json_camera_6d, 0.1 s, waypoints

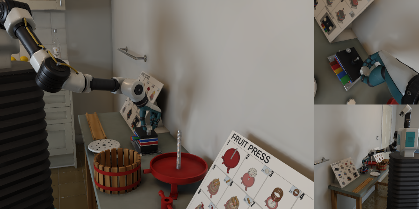R -37 100 1382, -2 96 27, 71 -18 69, 26, tips 15 26 124, 24 67 126, 6 67 125, -10 40 59, -21 40 54. Base. Camera 596, 1 -96 -27
{"arm": {"position": [-0.037, 0.100, 1.382], "rotation": [-0.709, -0.206, 0.675, 0.705, -0.182, 0.685], "gripper": 0.026, "thumb": [0.015, 0.026, 0.124], "index": [0.024, 0.067, 0.126], "middle": [0.006, 0.067, 0.125], "ring": [-0.010, 0.040, 0.059], "little": [-0.021, 0.040, 0.054]}, "base": [0.000, 0.000, 0.000]}

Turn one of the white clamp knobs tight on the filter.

{"arm": {"position": [-0.037, 0.100, 1.382], "rotation": [-0.460, -0.247, 0.853, 0.888, -0.117, 0.445], "gripper": 0.011, "thumb": [0.017, 0.043, 0.119], "index": [0.023, 0.056, 0.123], "middle": [0.005, 0.058, 0.122], "ring": [-0.010, 0.041, 0.058], "little": [-0.021, 0.041, 0.053]}, "base": [0.000, 0.000, 0.000]}
